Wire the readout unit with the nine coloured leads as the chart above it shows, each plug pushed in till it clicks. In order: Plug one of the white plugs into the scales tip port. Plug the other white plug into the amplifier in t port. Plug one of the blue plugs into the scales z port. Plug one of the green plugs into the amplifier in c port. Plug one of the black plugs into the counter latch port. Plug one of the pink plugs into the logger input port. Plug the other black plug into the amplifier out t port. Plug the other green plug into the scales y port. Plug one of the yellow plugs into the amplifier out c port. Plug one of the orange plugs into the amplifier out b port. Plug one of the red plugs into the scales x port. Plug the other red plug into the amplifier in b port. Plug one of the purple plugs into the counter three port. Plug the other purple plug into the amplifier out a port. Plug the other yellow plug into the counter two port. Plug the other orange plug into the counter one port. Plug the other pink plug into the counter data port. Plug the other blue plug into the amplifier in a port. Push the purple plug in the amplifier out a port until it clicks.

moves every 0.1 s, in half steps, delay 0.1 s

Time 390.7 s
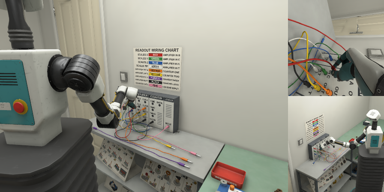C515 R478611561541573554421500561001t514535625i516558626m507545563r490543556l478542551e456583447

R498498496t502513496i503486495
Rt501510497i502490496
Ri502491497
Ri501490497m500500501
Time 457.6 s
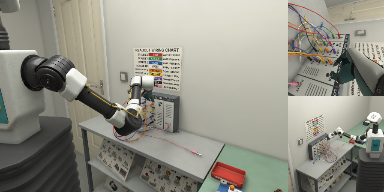C515 R512587528552574543436500577011t515528624i515566625m506543573r490540566l479539559e483576419

R575502421502560500500
R577504421502560498500
R577504419500562498500
R579506419500564498500
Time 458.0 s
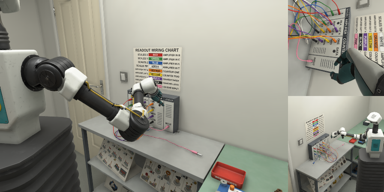C515 R528588511565574520472499596011t515528624i515566625m506543574r490540566l479539560e490572404

R579504421500562500500
R581506421500562500500
R581508421500560498500
R577514423500558498500
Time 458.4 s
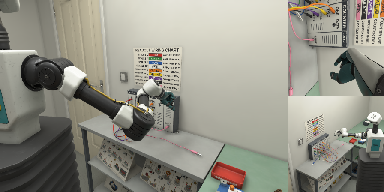C515 R545589494567574491514499599011t515528624i515566625m506543574r490540566l479539560e494566398

R566526436500550500500
R553544446500542500500
R538566461500530500500
R526580472500522498500
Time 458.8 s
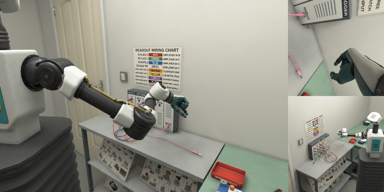C515 R559595480560574469548498588011t515528624i515566625m506543574r490540566l479539560e494567398

R521588477498518498500
R519588479500516500500
R519588479500514500500
R519588479500516498500
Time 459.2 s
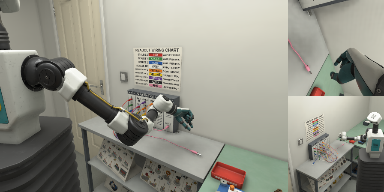C515 R564612474555573460560499580011t515528624i515566625m506543574r490540566l479539560e487576402

R519588479500516498500
R517582481500514500500
R511552487500508500500
hold
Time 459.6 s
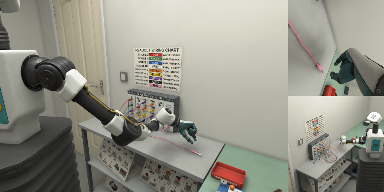C515 R568630470551573454568499573011t515528624i515566625m506543574r490540566l479539560e480581410

hold
hold
hold
hold
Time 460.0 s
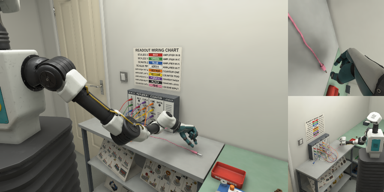C515 R569633469550573454569499573011t515528624i515566625m506543574r490540566l479539560e480581412

hold
hold
R498494500
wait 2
R498496498
hold
R498510498t500503499i500497499
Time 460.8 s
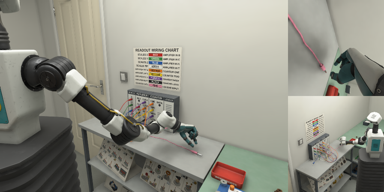C515 R569633469550573454569499573011t515528624i515566625m506543574r490540566l479539560e480581412

R498536498500502498500t501512497i502488497m500501498r500500498l500500498
R498552498t501505499i501495499m500501500r500500499l500500499
R496546500t501512497i502488497m500500498r500501498l500500498
R498532500502500500500t500495502i499505502m500500501r500500501l500500501
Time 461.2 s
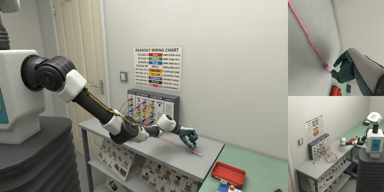C515 R569639469550573453569498572000t516536622i517558623m506544573r490540565l478539558e477582416

R496522500t499493502i498507502m500500501
R498514498t500490503i498510503
Rt501495501
R498500496i500502500
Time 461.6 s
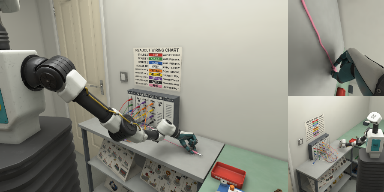C515 R569645469550573454570498572007t514531624i515563625m506544574r490540566l478539559e476582420

hold
hold
hold
Rt501503501i500496500
hold
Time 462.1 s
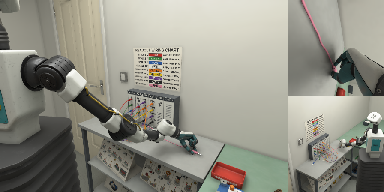C515 R569645469550573454569498572009t514531624i515564625m506544574r490540566l478539559e476582420

Rt501504500i500495500
Rt502506500i501494500
Rt502507500i501493500
Ri501492500
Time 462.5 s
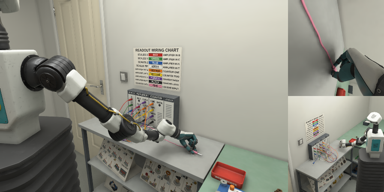C515 R569645470550573454569497572004t514534625i515562626m506544574r490540566l478539559e476582420

Rt501505498i501493498
Rt502511496i502487495m500500498r500500498l501500498
Rt503517493i504481492m500500497r500500497
Rt503517494i504480492m500500497l501501497
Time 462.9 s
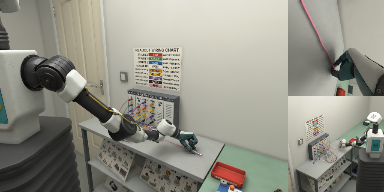C515 R569645470551573454569497572001t514536625i515560627m506544574r490540565l478539559e476582420

R496502496t502517494i503479492m500500497r500500497
Ri503479492m500500497r500500497l501500498
R496500496m500500497r500500497l500500498
R494488498m500500497r500500497l500500498
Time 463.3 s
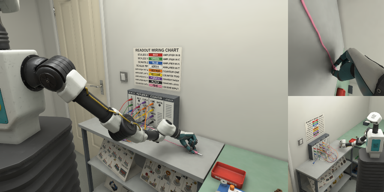C515 R569645469551573454569497572000t514537624i515560626m506544570r490540562l479540556e476582420

R490474501
R485452511498494500500t503517494m500500497r500501497l500501498
R475428524500486500500t503512496i499485495m500500497l500501498
R458408539500478500500t504508498i499489497m500500497l500501498
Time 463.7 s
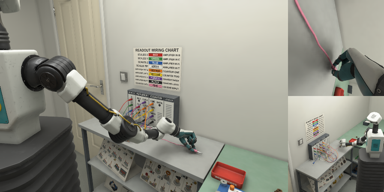C515 R568641470551573454569498573000t513537624i519559626m506544567r491540559l479540553e477583416

R447392550500474500500t504509497i500489496m500501498r499501499
R442382558498470500500t503512496i502487495l500501499
R440380560498468500500t502514496i502486495m500501499r499501499
R440384560498468502500t502516495i502485495r500502499
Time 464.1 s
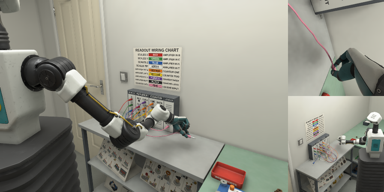C515 R559621480558573464555498584002t515535625i516559626m506545563r490541557l478541551e480582407

R440390560500466502500t502518494i503483494
R438410558500460500500t502519493i503481493
R434432558500454500500
R431460557498446500500
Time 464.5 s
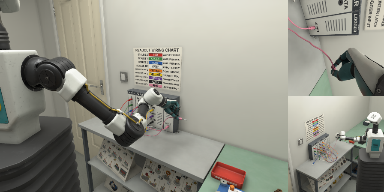C515 R547600493565573479532498595001t515536625i516559626m507545563r490543556l478542551e484578405

R431474557500442500500
R431484557500438500500
R431486557500438502500
R433488556500436502500
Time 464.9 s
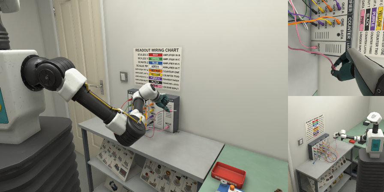C515 R534594505569572505494499600001t515536625i516559626m507545563r490543556l478542551e486577404

R434486558500436502500
R436488558500438502500
R440494560500438502500
R460510557500442500500
